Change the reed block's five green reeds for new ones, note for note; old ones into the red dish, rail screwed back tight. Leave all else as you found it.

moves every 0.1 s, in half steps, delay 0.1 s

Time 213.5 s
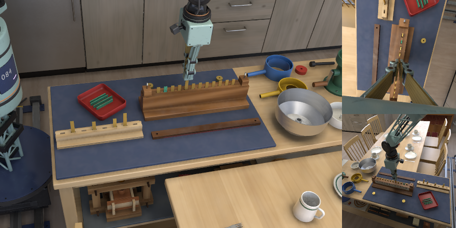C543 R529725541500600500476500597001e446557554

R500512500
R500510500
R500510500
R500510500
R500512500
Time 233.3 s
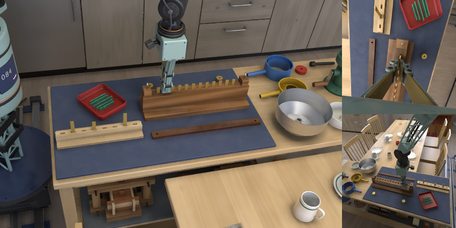C543 R509737536500600500475500597001e444555549

hold
hold
hold
hold
hold
R500476500
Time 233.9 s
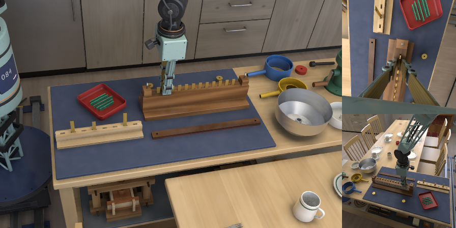C543 R509737536500600500475500597018e444555549

R500448500
R502422500
R505420497500500500528
R523440483
R541464468
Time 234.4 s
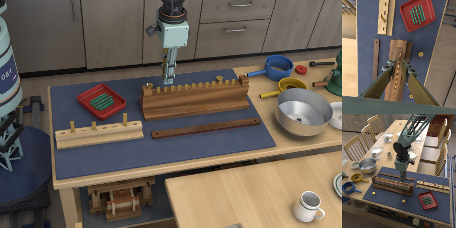C543 R511720535501600500475501597020e435547550

R570492452
R585502438
R594506432
R598510430
R593524434
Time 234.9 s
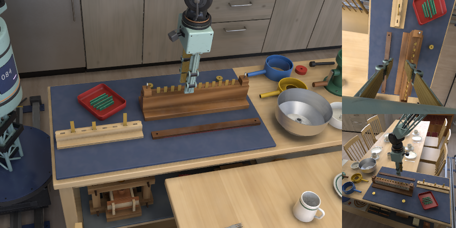C543 R532720521499600501475499597046e446559542

R585544438
R564570453
R543586468
R521582483
R507560493
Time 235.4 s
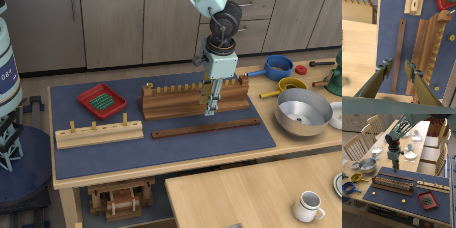C543 R546736510498600501475498597046e459578534

R500530500
hold
hold
R498502500
hold
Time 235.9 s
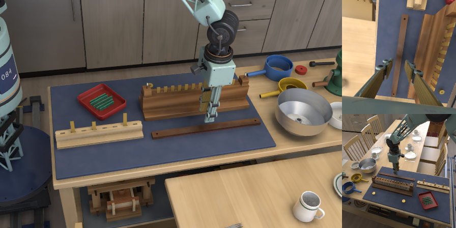C543 R546740510500600500475500597046e460579534

R500500500500502500500
R500510500
R500534500
R500556500
R500568500
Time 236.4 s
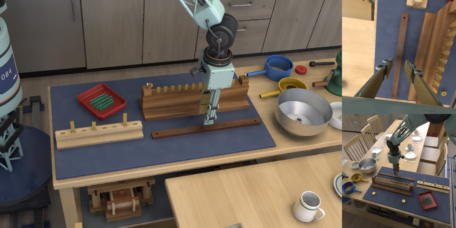C543 R546746510500600500476500597046e462582534

R500562500
R500556500
R500538500
R500516500
hold
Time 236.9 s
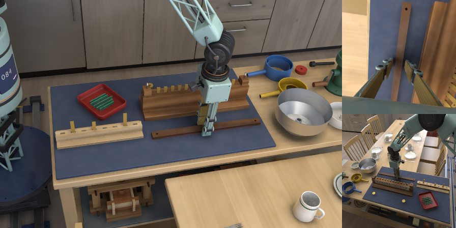C543 R546758510500600500476500597046e466590533

hold
R500500500500500500460
R500500500500500500460
R500500500500500500460
R500500500500500500460
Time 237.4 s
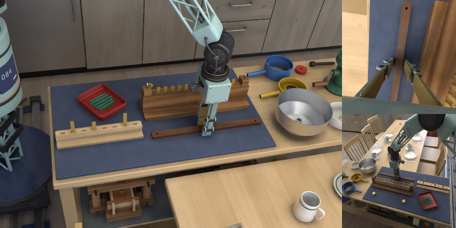C543 R546757510500600500476500597029e466589533

R500500500500500500471
hold
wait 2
R500482500
R500462500
R500434500
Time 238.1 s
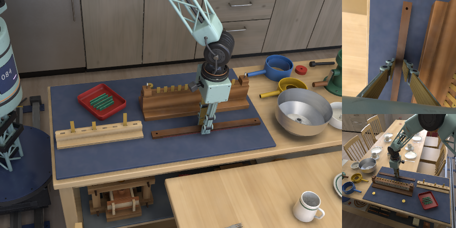C543 R546755510500600500476500597027e465587533

R500420500
R500404500
R500396500
R497396508
R495402519
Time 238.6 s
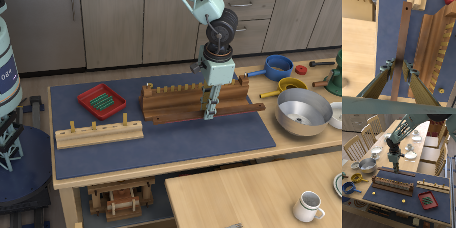C543 R546733510501600500476500597027e456573536

R487422543
R480446564
R473472583
R469488594
R469498594
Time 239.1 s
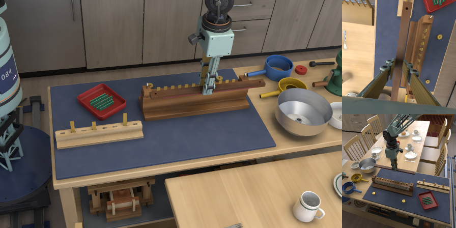C543 R541718525501600499476501597027e449561547

R472500587
R480504566
R485510544
R492518525
R496524512
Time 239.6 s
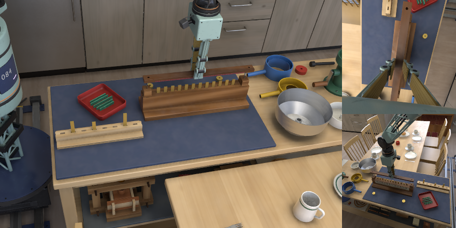C543 R536719542500600499476501597027e447558555

R499518504
R500506500
hold
hold
hold
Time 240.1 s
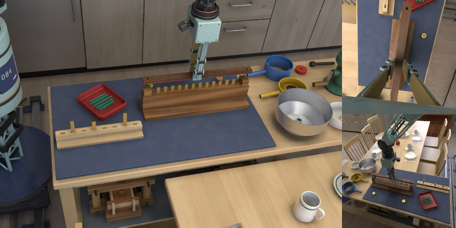C543 R536722543500600500476500597027e448559555

R500504500
R500508500
R498512500
R498510500
R500510500
R500510500
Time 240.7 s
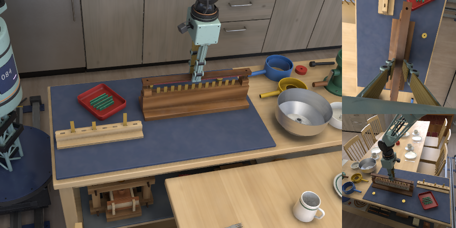C543 R535724543500600500476500597027e449560555

R500512500
R500510500
R500510500
R500510500
R500510500
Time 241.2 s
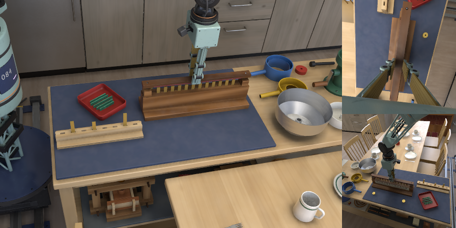C543 R535727543500600500476500597027e451562555

R500510500
R500510500
R500510500
R500506500
hold
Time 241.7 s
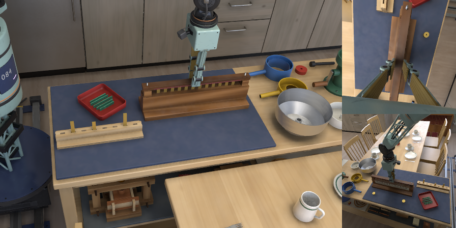C543 R535730543500600500476500597027e452563554

hold
R500504500500498500519
hold
hold
hold
R500498500
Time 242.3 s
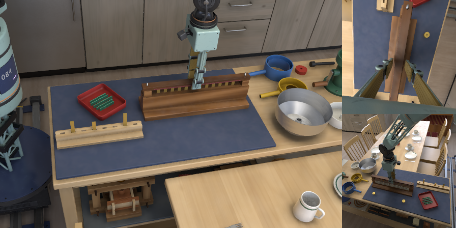C543 R535730543500600500475500597046e452563554

hold
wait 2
R500478500
R500452500
R503430507
R512432514
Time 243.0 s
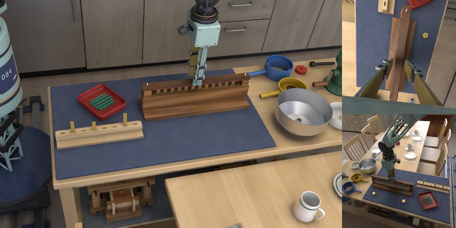C543 R536722543500600500475500597046e448559555

R529454535500496500500
R546474556500490500497
R559494578500488502500
R570500586500488502500
R571502590500486500500
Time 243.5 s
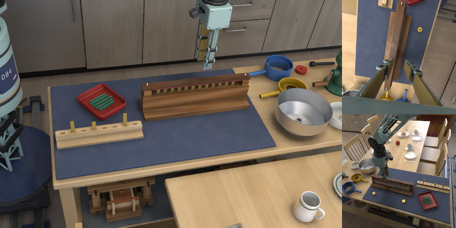C543 R547715558499600500468500595043e452562564

R571504590500486498500
R569512590501484496500
R568528586503482496500
R556556570502482498500
R543580549502484498500
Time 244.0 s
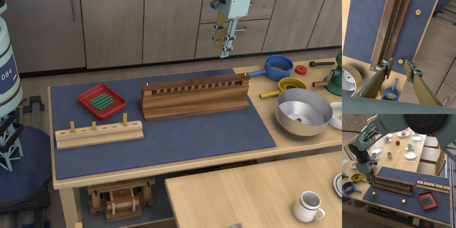C543 R564720579499600499455500589043e463577576

R524598530503486496500
R508598511503488496500
R502580500503490494500
R500558498501494496500
R498526500
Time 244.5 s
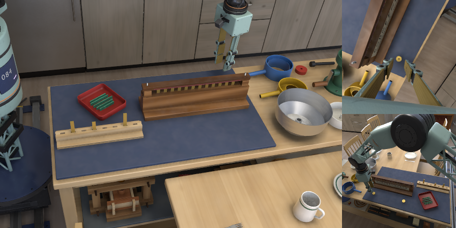C543 R567741583499600500446500584043e471590579

R500510500
hold
hold
R500520500
R500538500
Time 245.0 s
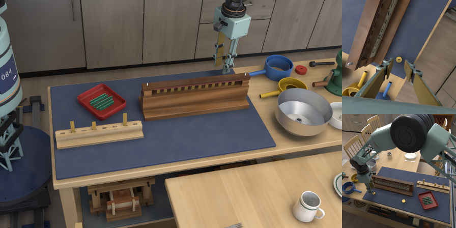C543 R567743583500600500446500584043e471590579

R500556500
R500558500
R500552500
R502542500
R500520500
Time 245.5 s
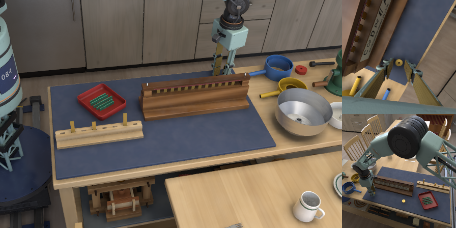C543 R567756583499600500446500584043e476598579

hold
hold
R500498500500498498460
R500500500500498500460
R498500500500500500460
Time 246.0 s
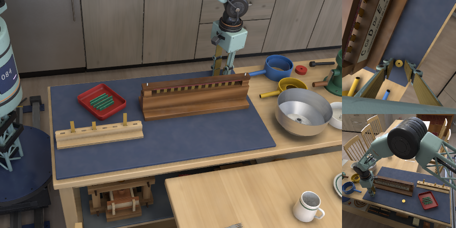C543 R567757583500600500446500584039e476598579

R500500500500500500461
hold
hold
hold
hold
R500482500500486500500
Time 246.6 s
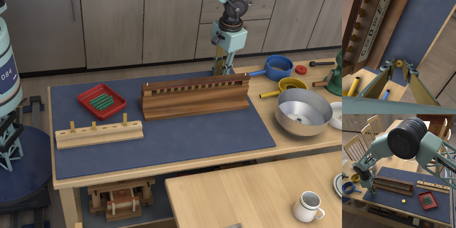C543 R567757583500600500446500584026e476598579

R500462500500470500500
R498436500500452500500
R500422500500438502500
R500412500500430502500
R502410500500428502500
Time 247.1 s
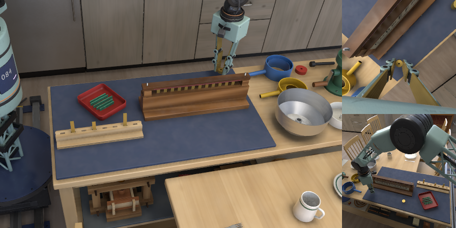C543 R567741583501600500415501552026e471588579

R500412500500428502500
R500412498500428502500
R503420492500428502500
R508432487500430502500
R514448478500436502500
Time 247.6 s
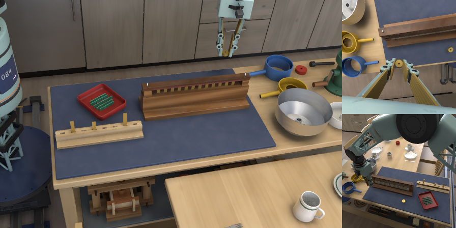C543 R568720582501600500400501491026e464579578

R519462469500440500500
R531474454500436500500
R540486441500430500500
R545494432500428500500
R546500428500430500500
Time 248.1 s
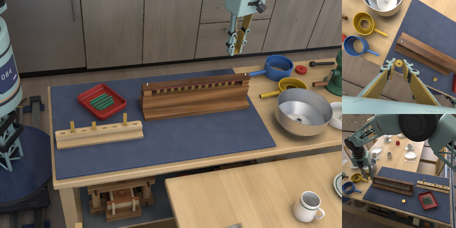C543 R576714570499600500423499436026e468583570

R543500434500436498500
R535506445500446498500
R522504463498458498500
R516506478498470498500
R510514485498484498500
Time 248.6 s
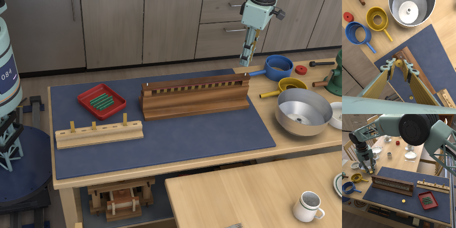C543 R584714558499600501458500409026e473592563

R508526485
R506536491
R503534496
R502520500
hold
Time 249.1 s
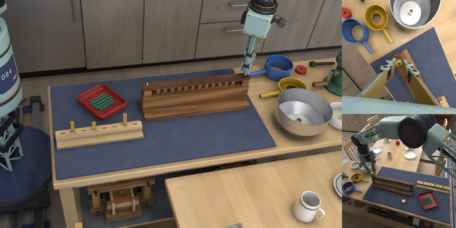C543 R585722556500600500460500408026e475596562

hold
hold
R498504500
R498508502
R500510502
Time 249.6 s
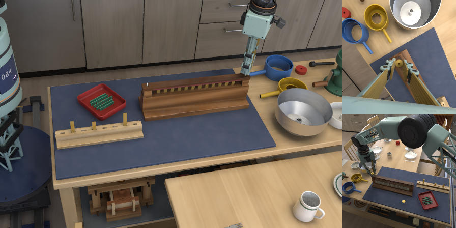C543 R585722556500600500460500408026e475596562

R500508500
R500508500
R500510500
R500510500
R500510500
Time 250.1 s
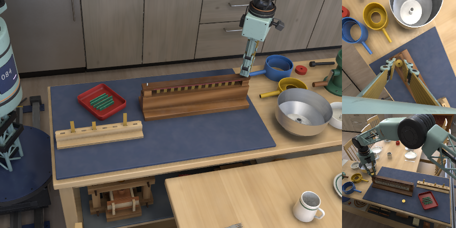C543 R585725556500600500460500408026e475597562

hold
R500500500
hold
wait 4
R500500500500534500500
R500500500500566500500
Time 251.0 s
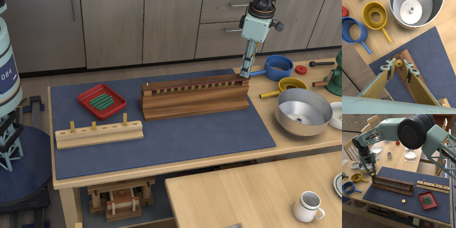C543 R585725556500600500459500409026e475597562

R500500500500584500500
R500500500500584500500
R500500500500584500500
R500500500500584500500
R500500500500584500500
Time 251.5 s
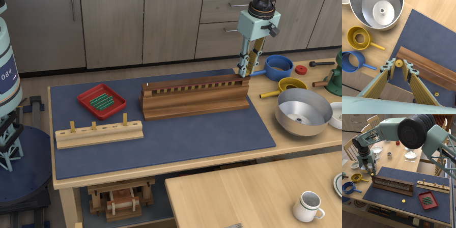C543 R585725556500600500408500461026e475597562

R500500500500584500500
R500500500500584502500
R500500498500584502500
R498500498500584500500
R498500500500586500500
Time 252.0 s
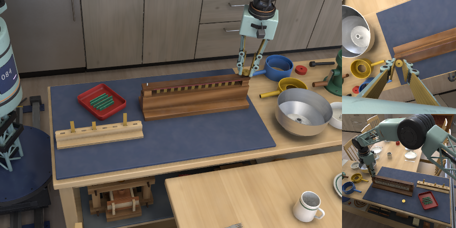C543 R585725556500600500406500534026e475597563

R498500500500586500500
R498500500500584502500
R498500500502584500500
R498500500502584500500
R498500500500584500500
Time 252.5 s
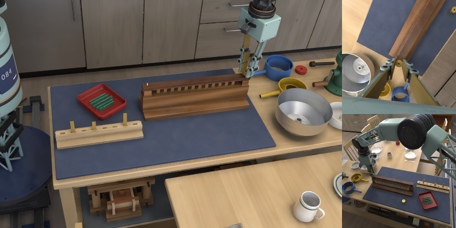C543 R585725556501600500456500590026e475597562

R498500500502584502500
R498500500502584502500
R498500500502586502500
R498500500500586500500
R498500500500584500500
